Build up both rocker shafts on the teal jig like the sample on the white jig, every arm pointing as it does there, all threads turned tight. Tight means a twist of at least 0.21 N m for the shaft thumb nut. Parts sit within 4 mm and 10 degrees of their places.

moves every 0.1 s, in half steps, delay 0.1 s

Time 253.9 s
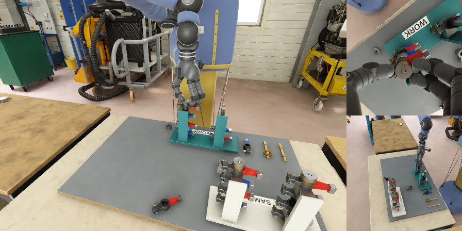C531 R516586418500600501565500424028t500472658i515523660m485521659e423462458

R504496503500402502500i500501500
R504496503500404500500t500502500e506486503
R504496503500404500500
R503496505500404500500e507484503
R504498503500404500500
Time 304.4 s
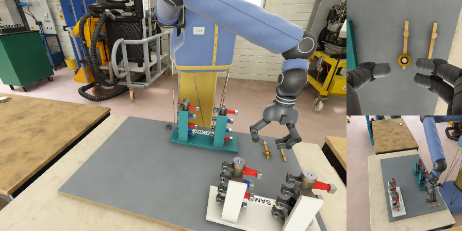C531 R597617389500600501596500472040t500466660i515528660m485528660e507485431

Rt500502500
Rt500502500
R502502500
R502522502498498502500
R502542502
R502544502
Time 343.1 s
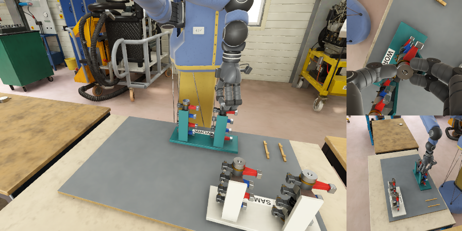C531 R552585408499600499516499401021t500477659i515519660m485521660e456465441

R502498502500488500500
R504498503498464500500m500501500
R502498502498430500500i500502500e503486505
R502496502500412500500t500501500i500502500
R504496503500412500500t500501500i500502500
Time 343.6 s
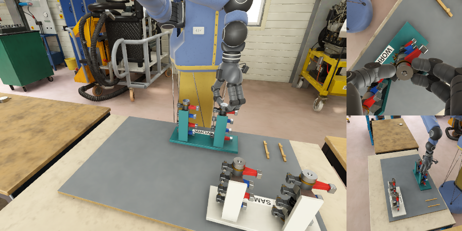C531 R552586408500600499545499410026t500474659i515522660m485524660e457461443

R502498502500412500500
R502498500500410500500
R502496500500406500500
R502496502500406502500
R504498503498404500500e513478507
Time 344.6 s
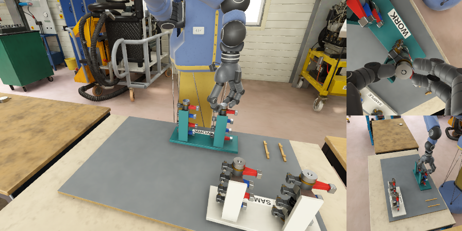C531 R552586408501600500577499564027t500474659i515524660m485524660e461450447

R504496503500404502500
R504498503500402502500e527474507
R504498503500404500500t500502499
R502496502500406500500e525474509
R500498502500404500500
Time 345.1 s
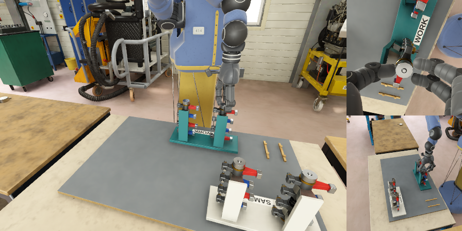C531 R552585408501600501495499600027t500474659i515524660m485524660e468441450

R504498503498404500500e531474510
R504498503498404500500
R502496502500404500500
R502496502500406500500e534474513
R502496502498406500500
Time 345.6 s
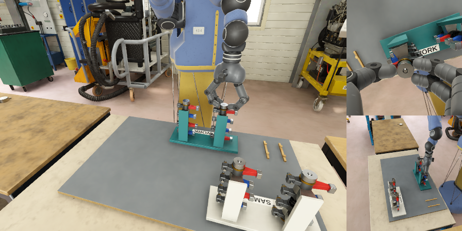C531 R552585408500600502417499555025t500476658i515524660m485524660e476433453

R504496503498404500500t500499501
R504498503500404500500e539476511
R502498502500404502500
R502498502500404502500
R502496502500404500500
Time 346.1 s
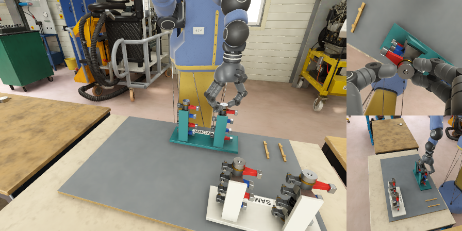C531 R552585408499600501406499467026t500475659i515524660m485524660e487424458

R502496502500404500500
R502498502498412500500e513496505
R502498502500422500500e476518487
R500498502500438500500e457530478
R500498500500468500500
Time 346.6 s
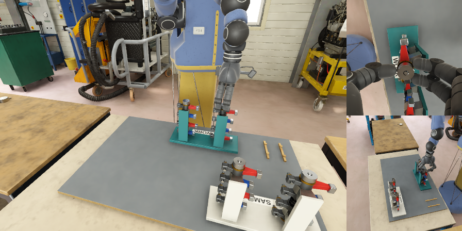C531 R552585408499600500463499407026t500475659i515524660m485524660e490422460

R504498501500490500500
hold
hold
R502498502500502500500t500505500i500495500m500495500e486516489
R500498502e476522485
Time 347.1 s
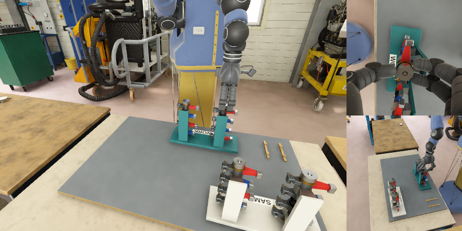C531 R553585408499600500478499402026t500475659i515524660m485524660e488423459

R500498502500502500500t500505500i500495500m500501500e478522486
R502496502500504500500t500499500i500499500m500499500e482520486
R502498502500508500500t500502498i500499499m500498499e480522486
R502498500500518500500t500504497i500498499m500494498e471532480
R502500502500548500500t500505497i500497498e447560468
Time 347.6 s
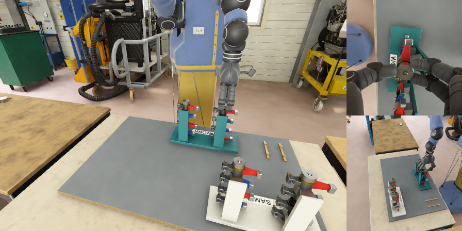C531 R552585408499600500474500403022t500477659i515519660m485522660e482428456

R502498502500576500500t500505498i500497499m500494498e438572464
R500498502500592500500t500506498i500497499
R502498502500596502500
R501496504500596502500t500506497
R501498504500596500500
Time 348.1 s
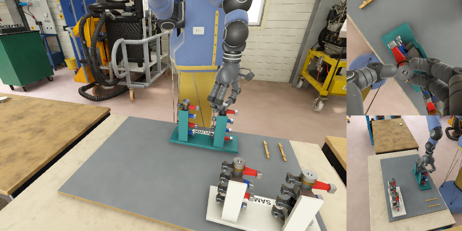C531 R552585408499600500418499443019t500478659i515518659m485520660e469441449

R501498504500596500500e478534488
R499498504500596500500
R501498506500596500500
R501498506500598500500e480534488
R503498507500594500500
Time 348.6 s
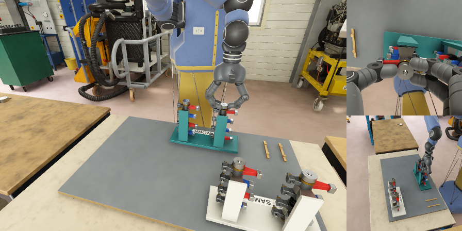C531 R552585407499600501405499532019t500478659i515518659m485520660e462451446

R503498507500596500500
R503498507500598500500e483532491
R503498507500596500500
R505498507500590500500e485526493
R505498507500586500500e496510497
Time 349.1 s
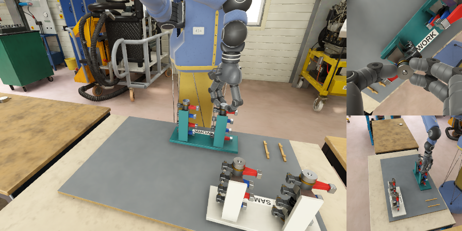C531 R552585407501600501468499595019t500478659i515518659m485520660e457459444

R507498507500588500500
R507498505500590500500e493522493
R505498505500594500500e491526492
R507498505500596500500
R507498505500598500500e493528493
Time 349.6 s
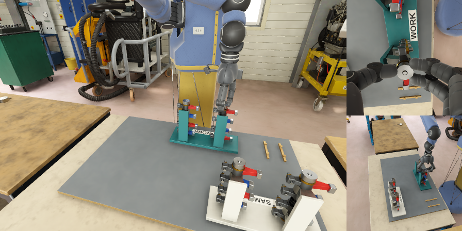C531 R551585408501600500552499586019t500477658i515517659m485520660e454463443

R507498503500596500500e497524493
R507498503500594500500e500526492
R507498503500596500500e500526492
R506498501500598500500e500526492
R506498501500594500500
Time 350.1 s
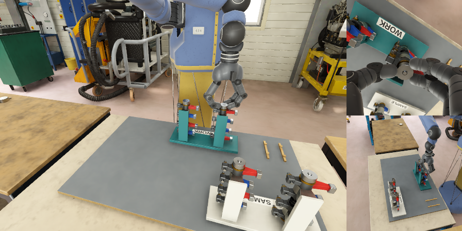C531 R552586408501600499600499509019t500477658i515517659m485520660e452470441

R506498501500594500500
R506498501500598500500e501522494
R504498501500596500500
R504498501500596500500
R504498501500588500500e511494498
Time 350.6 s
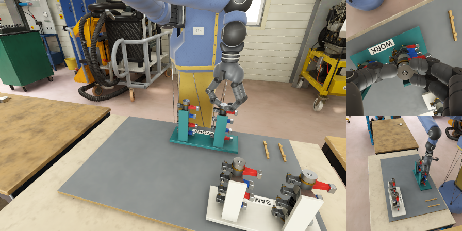C531 R552585408500600499567499426019t500478658i515518659m485520660e451476440

R504498501500576500500e519448508
R504498501500552500500e519448510
hold
hold
R502498500500500500500
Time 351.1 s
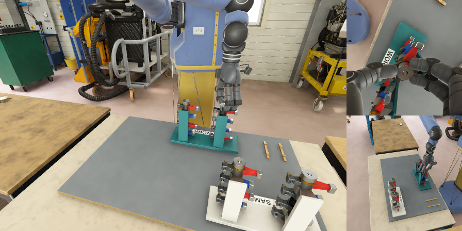C531 R552586408499600499515499401019t500478658i515517659m485520660e454469441

hold
Rt500505498m500495498
Rt500503499i500499500m500498499e502496500
R502498502500498500500t500499500i500501500m500501500e504486503
Rt500498500i500502500m500502500e509480504
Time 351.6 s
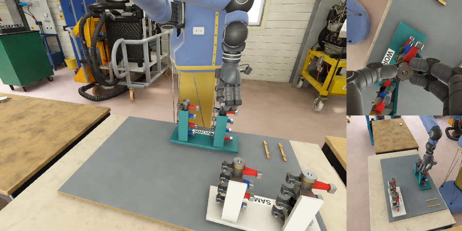C531 R552586408499600499515499401019t500477659i515518659m485520660e455467441

R502498502500496500500t500497500i500503500m500503500e507480505
R502498500500492500500i500503500e503484505
R502498502500488500500m500502500
R504496503500464500500
R502496502500430500500i500502500e503486505
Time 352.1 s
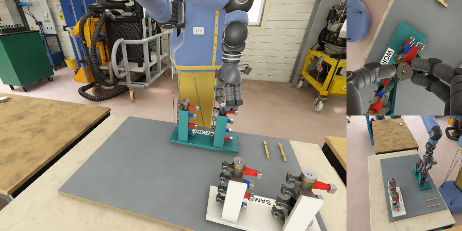C531 R552586408499600499521499402025t500474659i515521659m485523660e456463442

R502496502500412500500i500502500
R504496503500412500500
R502498502500414500500t500501500
R502498500500410500500
R502498500500406500500
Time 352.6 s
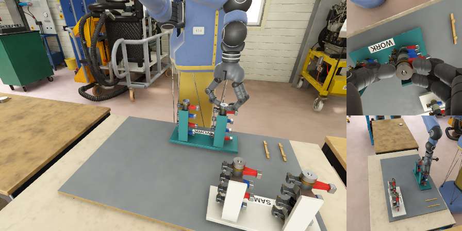C531 R552586408500600499583499444027t500474659i515523660m485524660e457459444

R502498502500404500500
R504498503498404500500e511478506
R504496501498404500500
R502496500500404500500e513474508
R502498502500404500500
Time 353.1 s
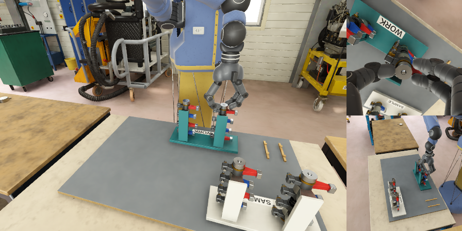C531 R552586408501600499595499532027t500474659i515523660m485524660e459453446

R504496503498404502500t500502499
R504498503500406502500e523474506
R504498503500404500500
R504496503500404500500e523472508
R502498502500404500500
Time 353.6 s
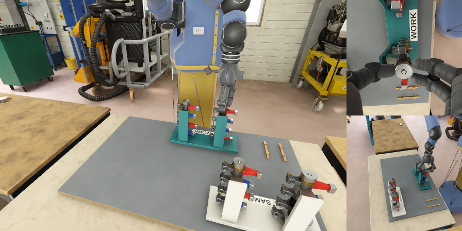C531 R552586408501600501531499595027t500474659i515523660m485524660e465445448

R504496503498404500500e527474509
R502498502498402500500
R502496502498404502500e533474510
R502496502500404502500
R504496503500404500500e535474511
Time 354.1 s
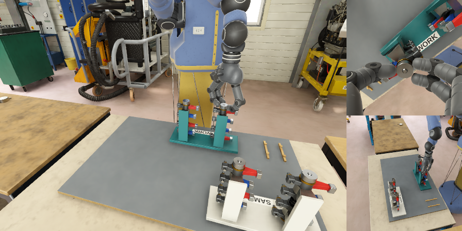C531 R552586408500600501443499582026t500475658i515523660m485524660e473436452

R504498503500402500500
R502498502500400500500
R502498502500400500500t500499501e536474515
R502498502498400500500
R504496503498400500500
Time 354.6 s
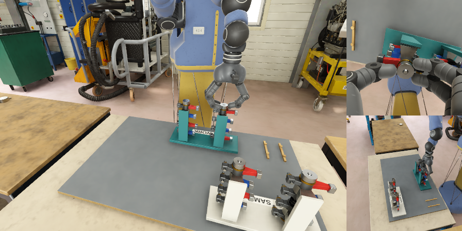C531 R552586408499600501400499500026t500475658i515523660m485524660e483428456

R502496502500400500500e542476514
R502496500500406500500
R504498503500410500500i500500501e525490507
R502498502500418500500e489512492
R500498502500432500500e463526481
